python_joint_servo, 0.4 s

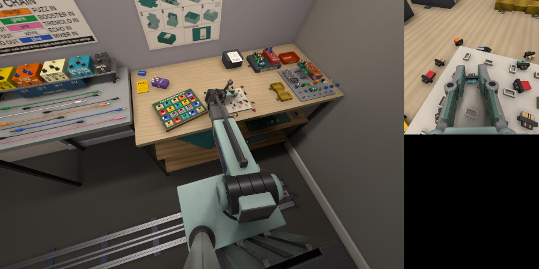R joints 7 72 104 20 -71 -57 -85, 678 -261 36, 33 -84 -42, -93 -37 0, 20. Torso joints 687. Base. Camera 18 152 790, 47 -13 -87, -27 -96 0
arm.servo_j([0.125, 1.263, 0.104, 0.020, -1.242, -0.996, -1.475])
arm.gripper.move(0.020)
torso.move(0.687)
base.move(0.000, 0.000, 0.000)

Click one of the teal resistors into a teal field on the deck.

arm.servo_j([0.109, 1.346, 0.101, 0.018, -1.117, -1.067, -1.512])
arm.gripper.move(0.000)
